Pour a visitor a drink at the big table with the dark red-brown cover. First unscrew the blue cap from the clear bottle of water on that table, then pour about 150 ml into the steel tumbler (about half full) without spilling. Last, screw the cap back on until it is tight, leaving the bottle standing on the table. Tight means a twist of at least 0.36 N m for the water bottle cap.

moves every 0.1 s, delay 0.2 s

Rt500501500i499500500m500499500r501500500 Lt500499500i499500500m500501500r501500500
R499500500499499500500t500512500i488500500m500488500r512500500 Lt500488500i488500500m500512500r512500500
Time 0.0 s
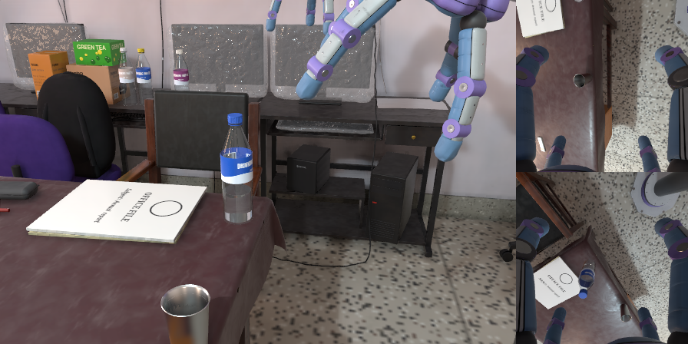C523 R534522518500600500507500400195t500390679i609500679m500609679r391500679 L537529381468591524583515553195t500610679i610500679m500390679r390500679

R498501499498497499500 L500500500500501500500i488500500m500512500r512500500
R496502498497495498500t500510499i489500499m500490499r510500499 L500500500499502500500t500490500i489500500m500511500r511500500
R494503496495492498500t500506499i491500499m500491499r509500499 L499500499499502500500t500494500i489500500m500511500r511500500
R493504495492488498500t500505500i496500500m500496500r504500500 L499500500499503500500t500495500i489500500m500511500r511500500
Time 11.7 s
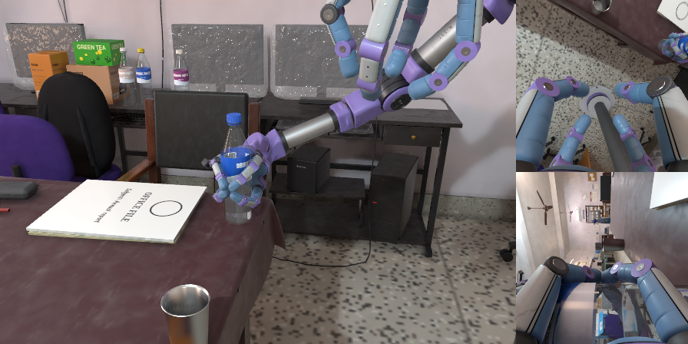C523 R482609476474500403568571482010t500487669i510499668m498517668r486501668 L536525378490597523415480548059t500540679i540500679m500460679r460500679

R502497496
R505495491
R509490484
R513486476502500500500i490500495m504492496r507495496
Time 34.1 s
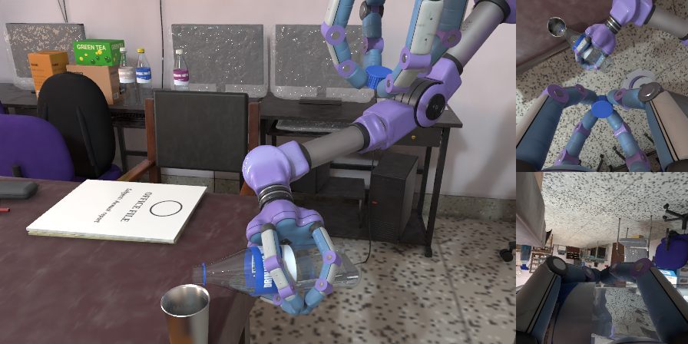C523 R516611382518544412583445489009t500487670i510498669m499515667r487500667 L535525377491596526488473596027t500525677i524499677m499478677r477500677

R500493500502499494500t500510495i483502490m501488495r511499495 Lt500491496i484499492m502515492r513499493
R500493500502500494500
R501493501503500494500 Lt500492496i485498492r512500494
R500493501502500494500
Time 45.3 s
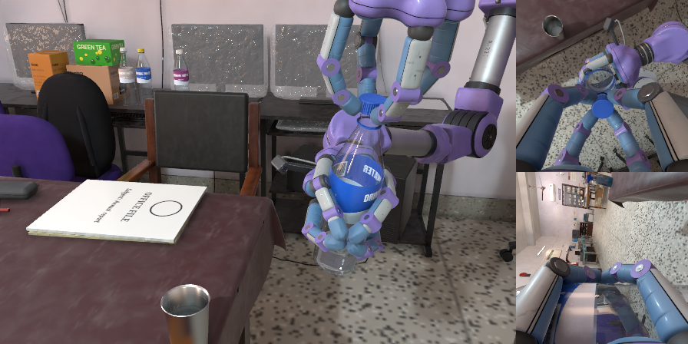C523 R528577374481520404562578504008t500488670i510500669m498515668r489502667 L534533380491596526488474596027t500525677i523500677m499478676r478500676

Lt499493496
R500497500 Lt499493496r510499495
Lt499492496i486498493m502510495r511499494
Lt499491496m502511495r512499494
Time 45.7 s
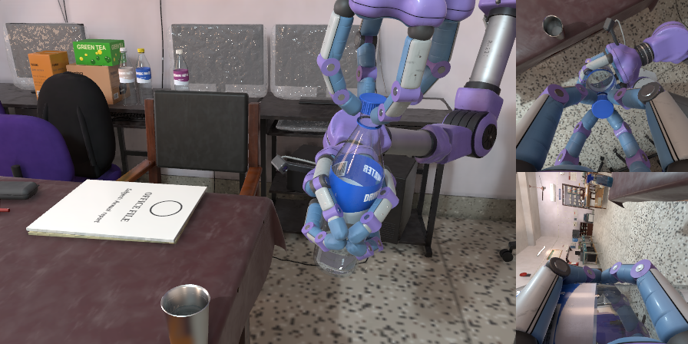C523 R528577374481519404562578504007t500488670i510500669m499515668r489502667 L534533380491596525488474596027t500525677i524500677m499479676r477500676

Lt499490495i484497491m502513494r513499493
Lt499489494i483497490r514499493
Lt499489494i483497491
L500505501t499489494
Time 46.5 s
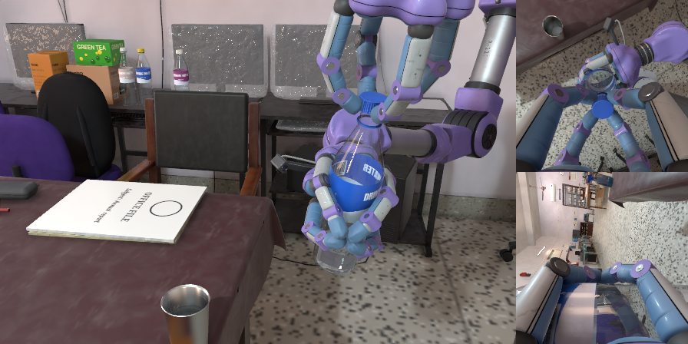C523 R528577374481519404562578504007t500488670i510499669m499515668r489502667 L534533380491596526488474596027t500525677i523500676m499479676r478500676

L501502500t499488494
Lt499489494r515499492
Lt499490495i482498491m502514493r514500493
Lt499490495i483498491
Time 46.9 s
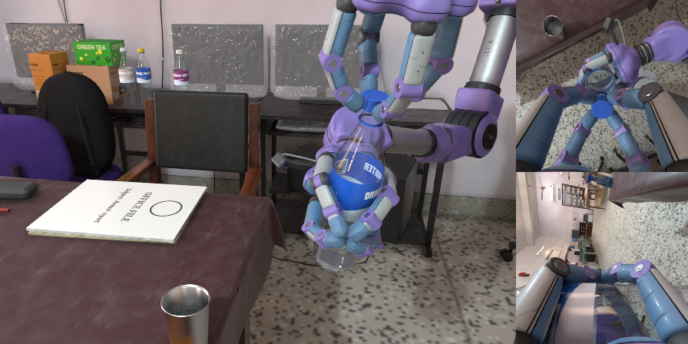C523 R528576374481520404561579504007t500488670i510499669m499515668r489502667 L535532380491596526488473596027t500524677i523500677m499478677r478499676

Lt499490495r513500493
Lt499491495m502513493
Lt499491495i484498491m502513494r513500494
Lt499491495
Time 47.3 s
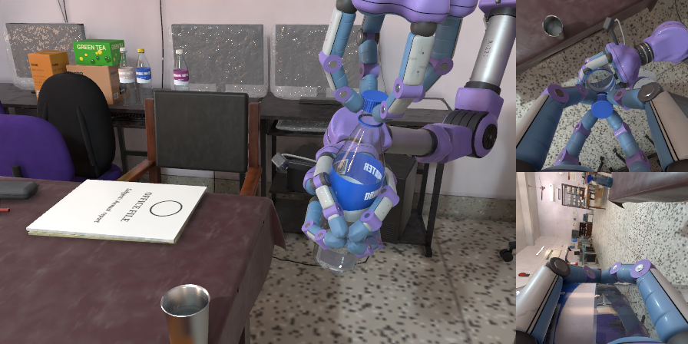C523 R528577374481520404562579504007t500488670i510499669m499515668r489502667 L535532380491596526488473596027t500524677i523500677m499478677r478499676

Lt499491496
Lt499491495
Lt499491495
Rt500510495m501487493r512497494 Lt499491496i485498492r512501494
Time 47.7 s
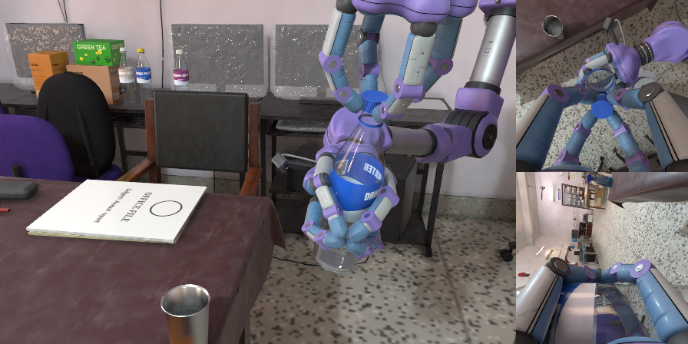C523 R528577374481520404562579504007t500488670i510499669m499515668r489502667 L535532380491596526488473596027t500524677i523500677m499478677r477499676

Lt499491496
L501500500t499491496
L501498499t499492495m502512494r512500494
L501498498t499492496i486498493m502511495r511500495
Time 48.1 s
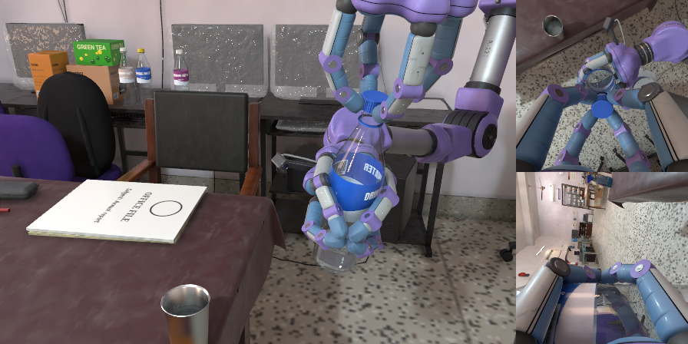C523 R528577374481520404561579504007t500488670i510499669m498515668r488502668 L535532380491596526488473596027t500524677i523500677m499478677r477499676

L501498498t499493497
L500501499t499492496m502512494r512501494
L500503500t499493496r511501494
L500505501t499494497i488498494m502511495r510501495
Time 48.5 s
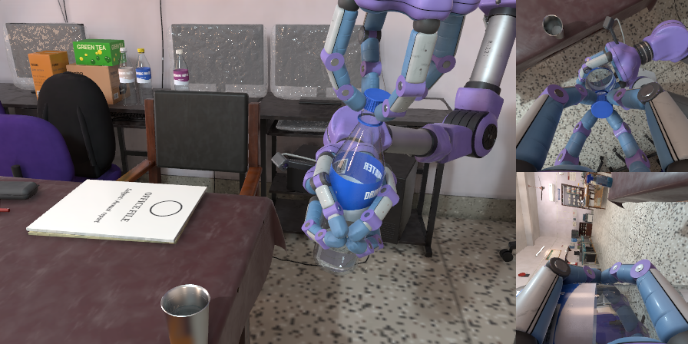C523 R528576374481520404562579504007t500488670i510499669m498515667r488502668 L535532379491596526488473596027t500524677i523499677m499477678r477499677

L499505501t499494497
L499506502t499494497i487498494m502512494r511501495
R500498500501500500500 L500506502t499494497
L500506502t499494497
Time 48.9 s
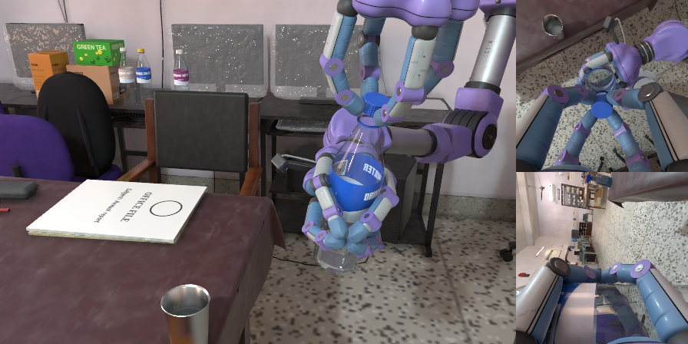C523 R528577374481520404562578504007t500488670i510499669m498515667r488502668 L535533379491596526488473596027t500524676i523499677m499477678r477499677

Lt499494497i487499493m502513493r511501494
Lt499494497r512501494
Lt499493497i486499493m502515492r513501493
Lt499492496i484499492m502516491r515501492
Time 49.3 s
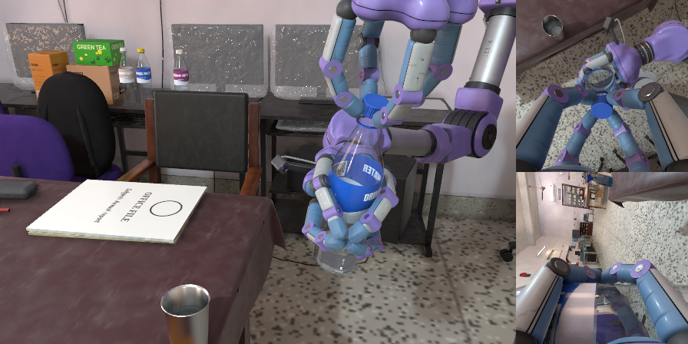C523 R528577374481520404562578504007t500488670i510500669m498515667r488502668 L535534380491596526488473596027t500524676i523499676m499477678r477499677

Lt499492497m502517491
Lt499492496r516500491
Lt499492496
Rm502488494r513497492 Lt499492497
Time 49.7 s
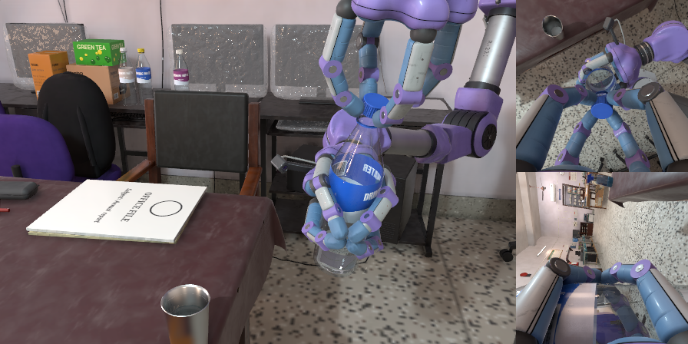C523 R528577374481519404562578504007t500488670i510500669m498515667r488502668 L535534380491596526488473595027t500524676i523499676m499477678r477499677

Lt499492497
Lt498492496i483499491m502518490
Rr512497494 Lt498492496i484499492r516501492
L501504500t498493497i485498493m502516491r514501493
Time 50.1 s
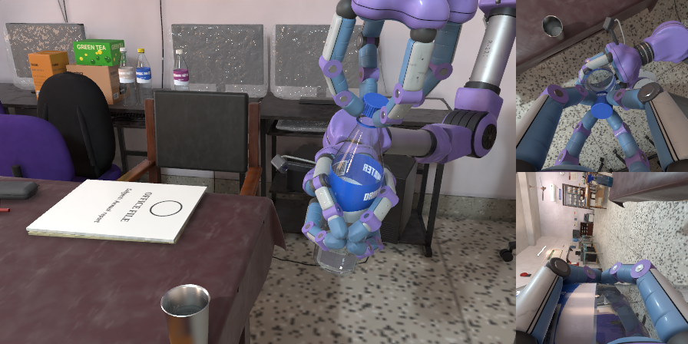C523 R528577374481519404562578504007t500488670i510500669m498515668r489502667 L535534380491596526488473595027t500523676i523499676m499477678r477498677

L501501499t498493497m502517491r515501492
L501498499t498493497
R500499500 L500496499t498493496m502516491
L500495499t498493497i486499493r514500493
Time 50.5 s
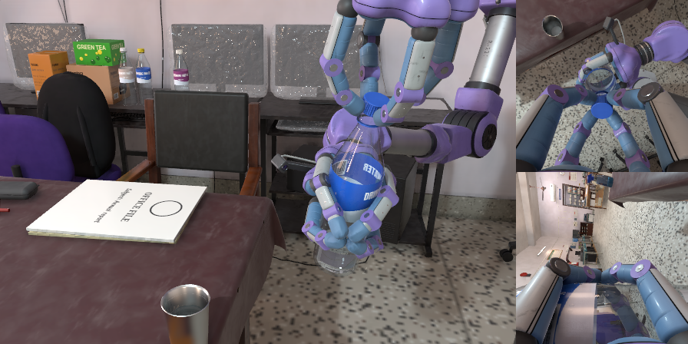C523 R528576374481519404562578504007t500488670i510500669m498515668r488502667 L535533379491596526488473595027t500524676i523499676m499477678r477499677

L500496499t498493497m502515492
Lt498493497r513500493
Lt498493497i487498493m502514493
Lt498493497m503513493r512500494
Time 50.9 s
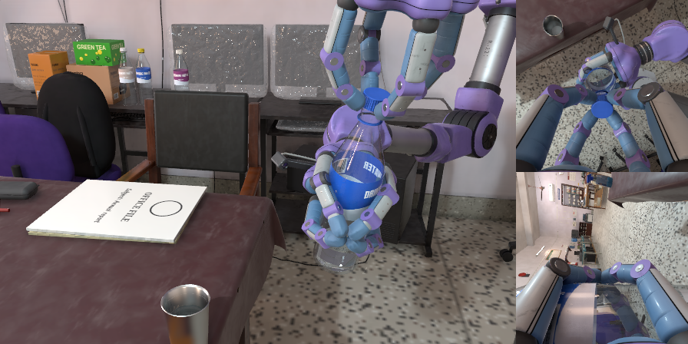C523 R528576374481520404562578504007t500488670i510499669m498515668r488502667 L535531379491596526488473596027t500525677i523499677m499478677r477499677

Lt498494497i488498494m503512494
Lt499494497i489498494m502511494r511500494
Lt499495498i489498495m502510495r510500495
Lt499495498m502511495
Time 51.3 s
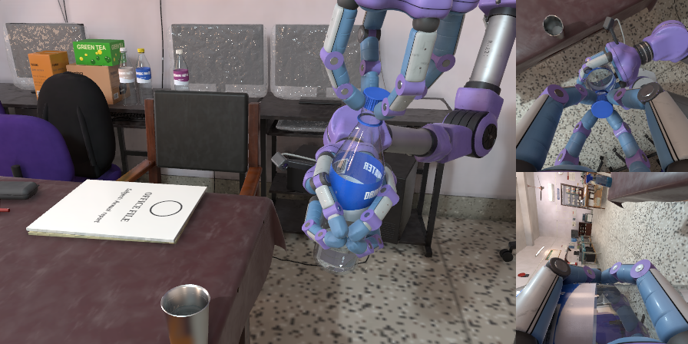C523 R528576374481521404562578505007t500488670i510499669m498515668r488502667 L535531379491596526488473596027t500525677i524499677m499478677r477499677

Lt499495497i490498495
Lt499495497m502509495r509500496
Lt499496498i491498495r508500496
Lt499496498i490498495m502510495
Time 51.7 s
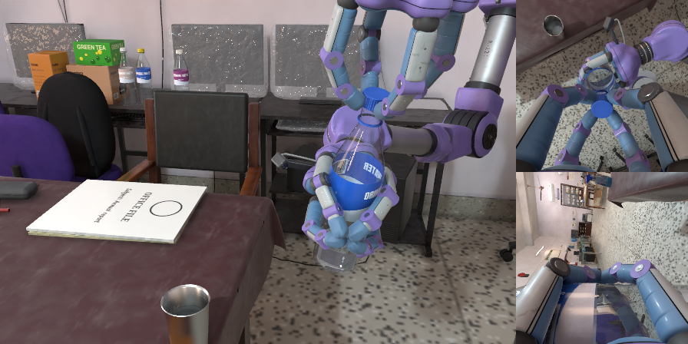C523 R528577374481521404562578505007t500488670i510499669m498515668r488502667 L535531379491596526488473596028t500525677i524499677m499478678r477499677

Lt499493497i487498493m501513493r511500494
Lt499493496
L499501500t499493496
L499502501t499493496i486498493
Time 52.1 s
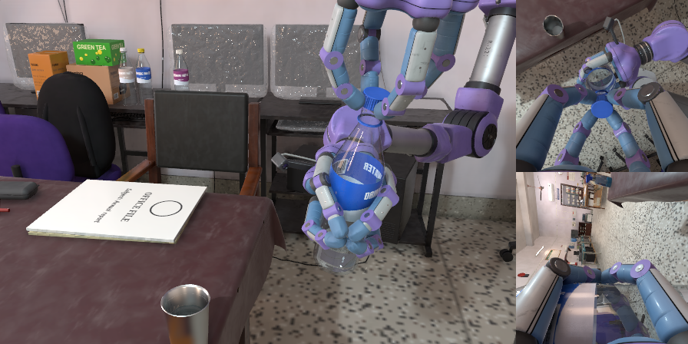C523 R528577374481521404562578505007t500488670i510499669m498515668r488502667 L535531379491596526488473596027t500525677i524499677m499478677r477499676

L499503501t499492496i484498492m502515492r513500493
L499504501t499491496i483498491m501516491r514500492
L500504501t499491496r515500492
L500504501t499491496
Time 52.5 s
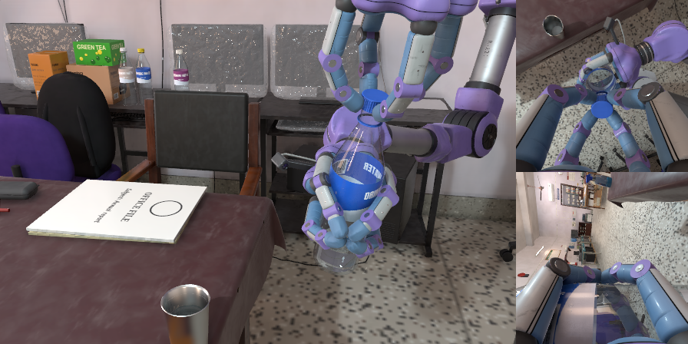C523 R528577374481521404562578505007t500488670i510499669m498515668r488502667 L535532379491596526488473596027t500524676i524499677m499478677r478499676

Rt500511494i483499489m502488495r513498493 L500504501t499491496m502516492r514500493
L500504501t499492496i484498492m502515492r513500493
L500504501t499492496i485498492m502514493r512500494
L499502501t499493496i486499493m502513494
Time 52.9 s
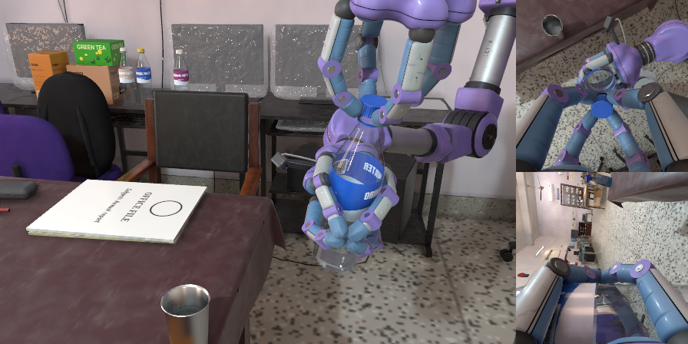C523 R528577374481521404562578505008t500488670i510499669m498515668r488502667 L535534380491596526488473596027t500524677i523499677m499478677r478499676

Lt499493496i487499493m502512494r511500494
L500500501t499494497r511500495
Lt499493497m502513494
Lt499493496i486498493m502513493r512500494
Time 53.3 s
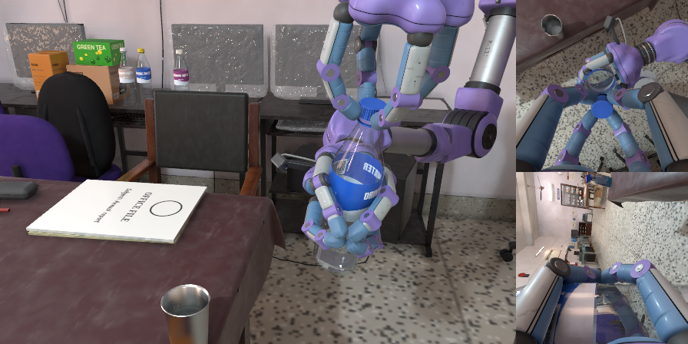C523 R528577374481520404562578504008t500488670i510499669m498516668r488502667 L535535380491596526488473596027t500525677i524499677m499478677r477499676

Lt499493496
Lt499493496i487498493m502512494r511500494
Lt499492497i486498493m502513494r512500494
Lt499492496i485498492m502514493
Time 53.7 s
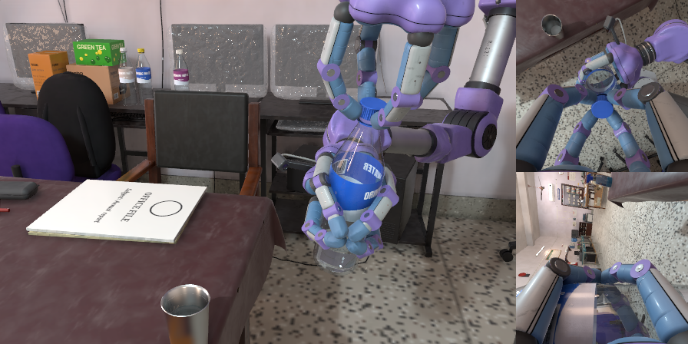C523 R528577374481520404562578504008t500488670i510499669m498516668r488502667 L535535380491596526488473596027t500525677i524500677m499478677r477499676

Lt499491496r513500494
Ri483500490m502487493 L500501500500504501500t499492496i486499493m502513494r512500494
L500501500498521505500t499493496i487499493m502512494r511500494
L500501500497538510500t499494497i488499494m502511495r510500495
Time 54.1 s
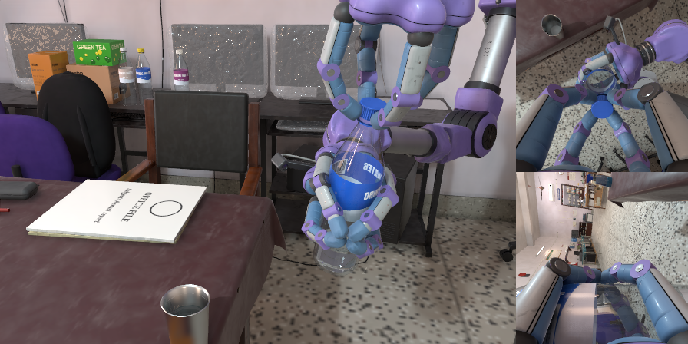C523 R528577374481520404562578504008t500488670i510499669m498516668r488502667 L535535380491596526488473596027t500525677i524499677m499478677r477499676

L500501500497545512500t499494497
L500501500497546512500t499493497r510499495
L500501500497546512500t499493497
L500501501497546512500t499493497
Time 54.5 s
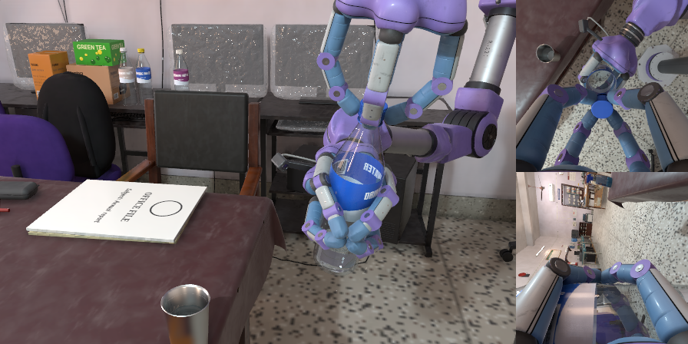C523 R528577374481520404562578504008t500488670i510499669m498515668r488502667 L535535380492596526542480588027t500525677i524499677m499478677r478500676

L500501500497545512500t499494497
L500501501497545512500t499494497i489499494m502510495r509500496
L500501500497545512500t499495497i489499495m502509496r508500497
L500501500497544512500t499495497i490499495
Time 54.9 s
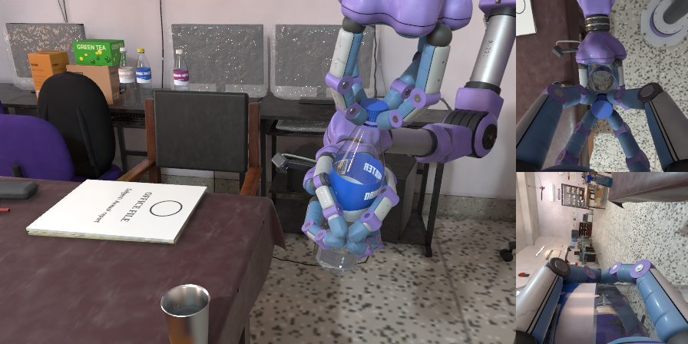C523 R528577374481520404562579504008t500488670i510499669m498515668r488502667 L535535380493596527590495542027t500525677i524499677m499478677r478499676

L500501500497544512500t499495498
L500501501497545512500t499494497i488499494m502510495r508499496
L500501501497545512500
L500501500497544512500
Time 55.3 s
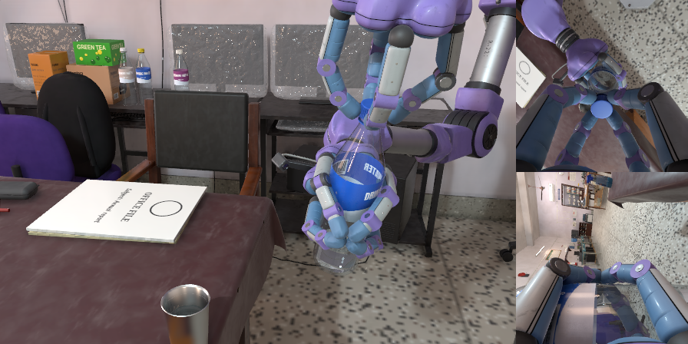C523 R528577374481520404562579504008t500488670i510499669m498515668r488502667 L535535380493596527597513478028t500525677i524499677m499478677r478500677

L500501500496545512500
L500501500496546512500t499494497i487500493m502512494r509500496
L500501501497546512500t499494497i486500493
L500501500497546512500t499494497
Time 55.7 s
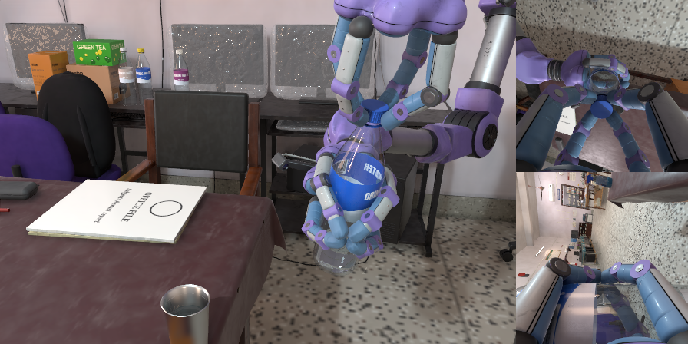C523 R528577374481520404562579504008t500488670i510499669m498515668r488502667 L535535380494596526559525423027t500524677i524499677m499477677r478499676

Ri482500489r512496493 L500501500496547512500t499494497
L500501501496548513500t499494497m502513494
L500501500496549513500
L500501500496549513500
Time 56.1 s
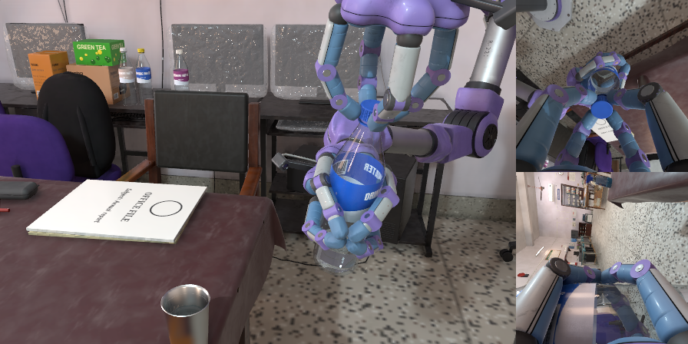C523 R528577374481520404562579504008t500488670i510499669m498515668r489502667 L535535380494597525492525403027t500524677i524499677m499477677r478499676

L500501500497547513500
L500501501498538510500
L500502500498527507500t499494497
L500501500498520505500t499494498m502512494
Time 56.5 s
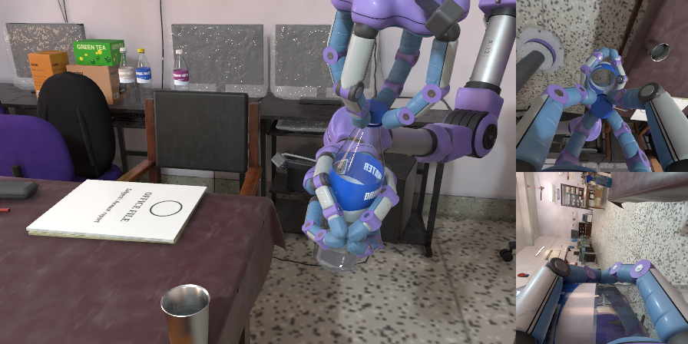C523 R528577374481521404562578504007t500488670i510499669m498515668r489502667 L535535380493597525428513432027t500524677i524499677m499477678r477499677

L500501500498519505500t499495498i488500494
L500501500499519505500t499495497r509499496
L500501501499519505500t499495497i489501494m504509495r507498496
Rr511497494 L500501500498519505500t499496498i490502495m505509496r506497497
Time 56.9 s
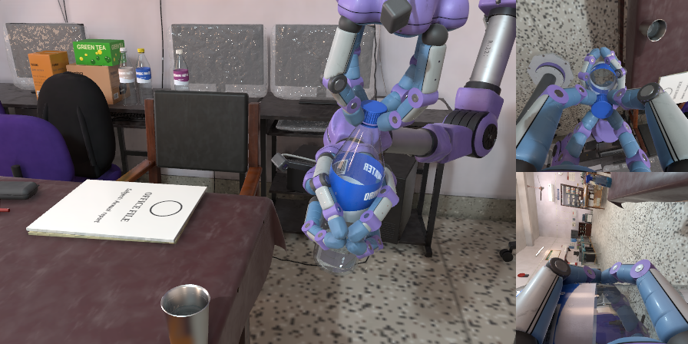C523 R528577374481521404562578504007t500488670i510499669m498515668r489502667 L534535380493597524410504457027t500524677i523498677m498477678r477500677

L500501500498520506500t499495497i489503494m505511494r509496495
L500501501499520506500t499493497i486504493m506514493r512495494
L500501500499519505500t499493496m507514492r513493494
L500501500499515504500t498492496i484506492m507516492r514492493
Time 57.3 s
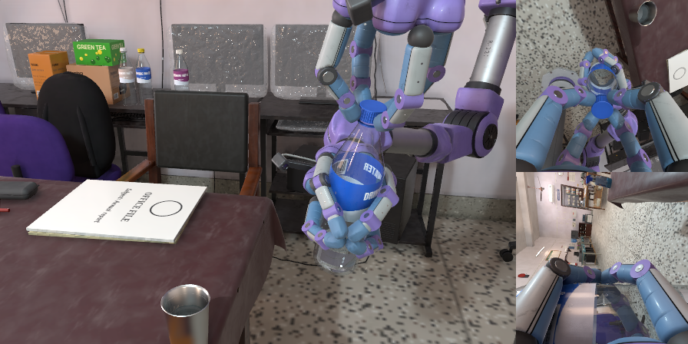C523 R528577374480520404562578504007t500488670i510499669m498515668r489502667 L534535380493597524401496484027t500524676i523496676m496478677r477502676

R500499500501500500500 L500500500500498500500t498492496i485508492m508515492
Lt498492496i485509492m509515492r514491493
Lt498492496i485509492m510515492r514490493
L500500501500501500500t498492496
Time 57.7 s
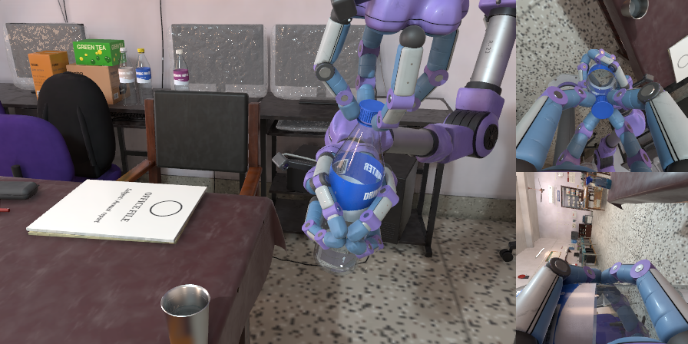C523 R528576374480520404562578504007t500488670i510499669m498515668r489502667 L534535380492597525400494493026t500524676i522496676m496478677r477502677

Lt498492496i485509492
Lt498492496
Lt498492496i485510492r514490493
Lt498492496
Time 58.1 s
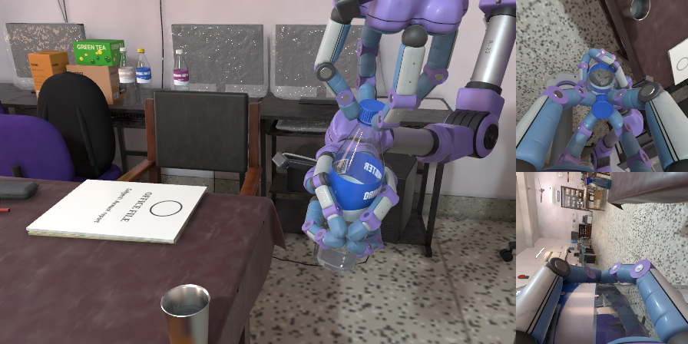C523 R528576374480520404562578504007t500488670i510499669m498515668r489502667 L535535380492597525400494492026t500524676i523497676m497478677r477501677

Lt498489494i480510488m509519489r518490490
Lt498480488i469509479m508530480r529494481
L500501500500502500500t498479487i468509478m509531479r530495480
L500500500500506502500t498479487r530496480
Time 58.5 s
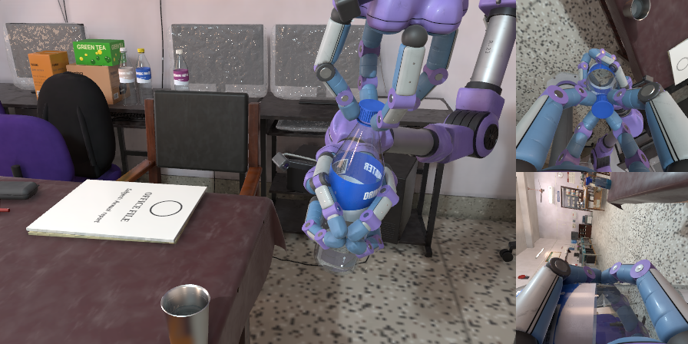C523 R528576374480521404562578504007t500488670i510499669m498515668r489502667 L535535380492597525400494492026t500524677i523497676m497479677r478498676

L500500500499510503500t498479487i468510478
L500500500499512503500t498479487
L500500500499513503500t498479487
Rt500511493m503487494r511498495 L500500500499513503500t498479487i468511478
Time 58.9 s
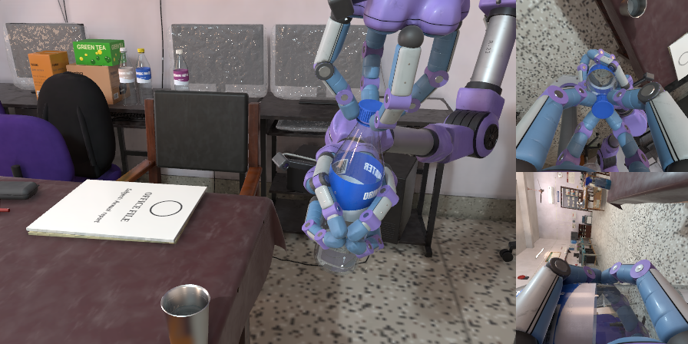C523 R528577374479521404562578504007t500488670i510499669m498515668r489502667 L535535380492597525400492501025t500524676i522497676m497480676r478498676

L500500500499511503500t498479487m511530480
L500500501500509503500t498479487
R500500500501500500500 L500500500500499500500t498478487i468512478
Lt498478487i468513478m512529480
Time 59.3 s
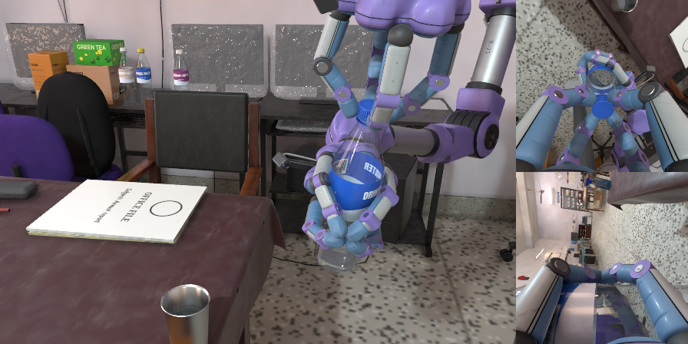C523 R528576374479521404562578503007t500488670i510500669m498515668r488502668 L534535380492597525402488515025t500524676i522497676m496480676r478499676

L500499500500499499500t498478487
R500499500 Lt498478487
Lt498478487
L500500500500502501500t498478487i468513478m512529480r530496480
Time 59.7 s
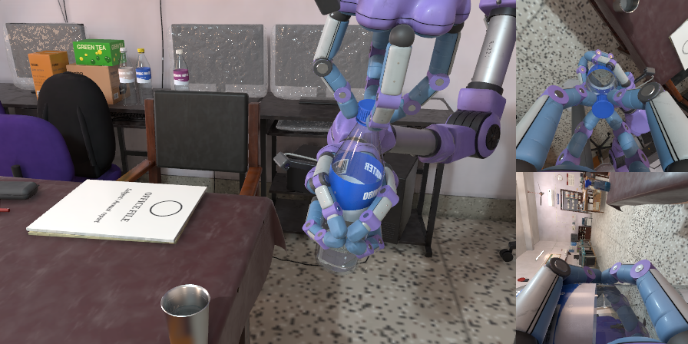C523 R528577374478521405563578503007t500488670i510500669m498515668r488502668 L534535380493597525401490512025t500524676i522498676m497480676r478498676

Lt497478487
Lt497478487
Lt497478487
Lt497478486
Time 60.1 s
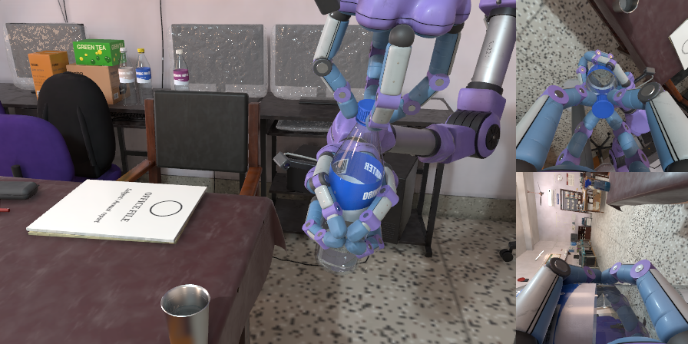C523 R528576374478521405563578503007t500488670i510500669m498515668r488502668 L534535380492597525401489512025t500525677i522498676m497480676r478498676

L500500501500503500500t497478486
L501500501499506501500t497478487i468514478m513528481
L501500500499510503500t497477487
Rt500510494m503486492r512498493 L500501500499512503500t497478487
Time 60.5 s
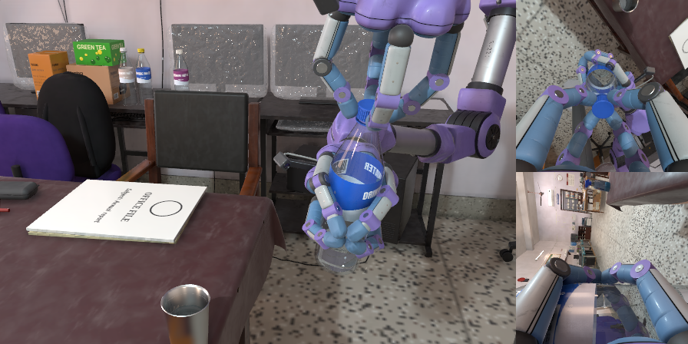C523 R528576374478521405563578502007t500488670i510500669m498515668r488502668 L534535380493597525402489514025t500525676i522498676m497480676r478499676

L500501500499511503500t497477486
R500499500501500500500 L500499500500497500500t497477486m514528481
Lt497477486i468515478
Lt497477486
